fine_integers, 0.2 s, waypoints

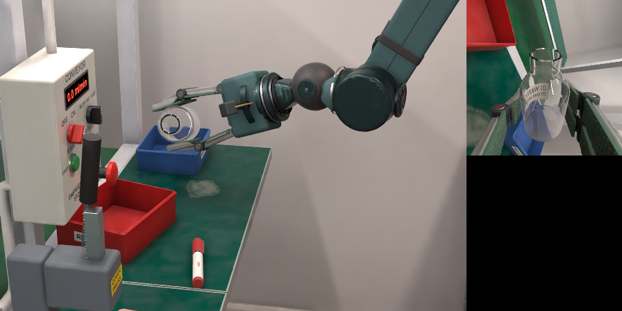R 881 -255 142, 89 -23 -39, 31 -32 90, 68. Camera 546 1120 676, 15 -91 -39, -99 -16 1
88101,-25495,14188,18101,10882,9865,6759

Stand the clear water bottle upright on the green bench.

85825,-29367,13766,20390,8636,11947,5686
